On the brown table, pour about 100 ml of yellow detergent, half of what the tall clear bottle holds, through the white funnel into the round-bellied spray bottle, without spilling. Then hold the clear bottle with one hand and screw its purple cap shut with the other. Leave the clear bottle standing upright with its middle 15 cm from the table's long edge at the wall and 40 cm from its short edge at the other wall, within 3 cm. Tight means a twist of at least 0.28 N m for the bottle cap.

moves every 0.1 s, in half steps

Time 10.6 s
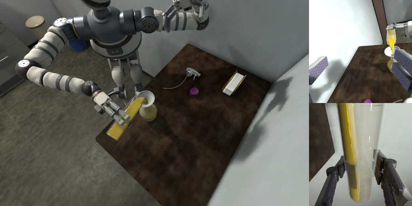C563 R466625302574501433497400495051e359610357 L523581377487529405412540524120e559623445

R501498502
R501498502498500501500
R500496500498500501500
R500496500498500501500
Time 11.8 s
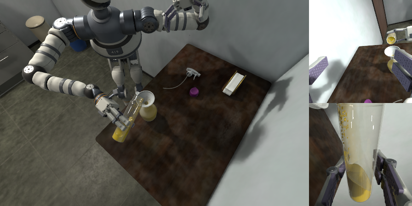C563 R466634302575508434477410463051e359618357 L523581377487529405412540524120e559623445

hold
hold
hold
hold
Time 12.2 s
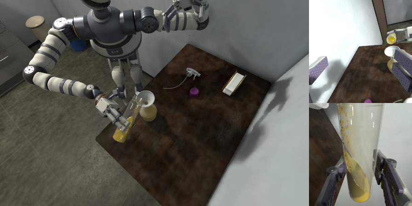C563 R466635302575508434476411462051e359619357 L523581377487529405412540524120e559623445

hold
hold
hold
hold
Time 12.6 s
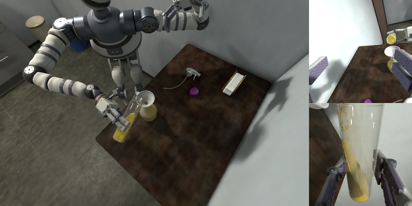C563 R466635302575508434476410462051e359619357 L523581377487529405412540524120e559623445

hold
hold
hold
hold
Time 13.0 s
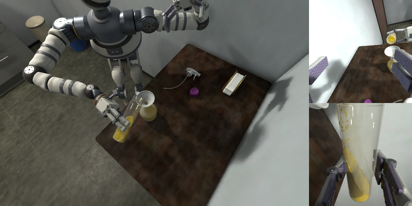C563 R466635302575508434476410462051e359619357 L523581377487529405412540524120e559623445

hold
hold
hold
hold
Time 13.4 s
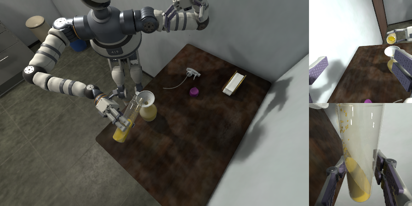C563 R466635302575508434476410462051e359619357 L523581377487529405412540524120e559623445

hold
hold
hold
hold
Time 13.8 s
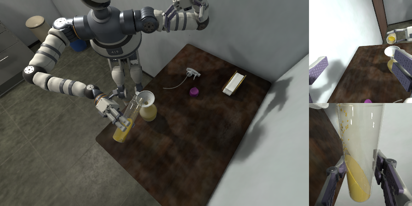C563 R466635302575508434476410462051e359619357 L523581377487529405412540524120e559623445

hold
hold
R498506501508500493500
R498514499518500489500
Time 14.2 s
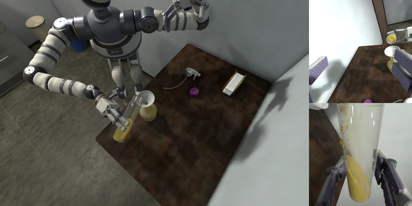C563 R466636302575508434474413459051e358619357 L523581377487529405412540524120e559623445

R497522497527500484500
R499524496530500481500
R499516498531500478500
R502500501531500478500
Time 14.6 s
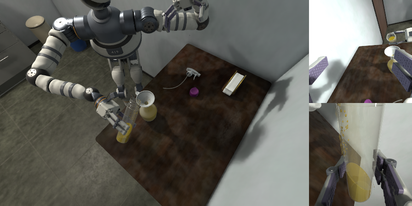C563 R466639301577512437463428442051e358623358 L523581377487529405412540524120e559623445

R509456508523500485500
R517412514514500492500
R523388520508500498500
R525388522508500498500
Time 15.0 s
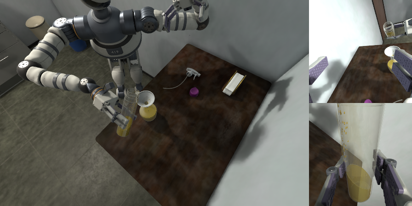C563 R469622304577514438459437435051e359611357 L523581377487529405412540524120e559623445

R533394528507498496500
R542398538508498493500 L502502499502500499462
R556422550514498492500 L507518494510500499500
R567446559521498488500 L512536484520502498500
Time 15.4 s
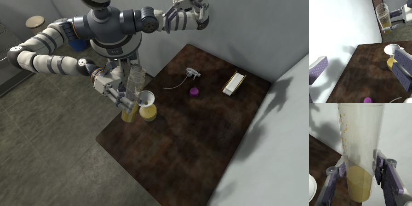C563 R479604313579515440456445429051e365594358 L523583376487533407412539526120e559623445

R578474567526496482500 L522556475530504497500
R584492573530496481500 L526568469537502498500
R587512577530496481500 L528574469539502497500
R585524577530496481500 L528574469541502496500
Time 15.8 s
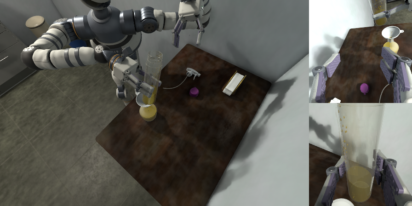C563 R496604328582517445452468418051e379594357 L528597370485556419413532538082e559622445

R580542573532496480500 L528572469541502496500
R573556566530496481500 L526572469541502496500
R565572558523498485500 L527570471541502496500
R556586550514498490500 L528570475540502495500
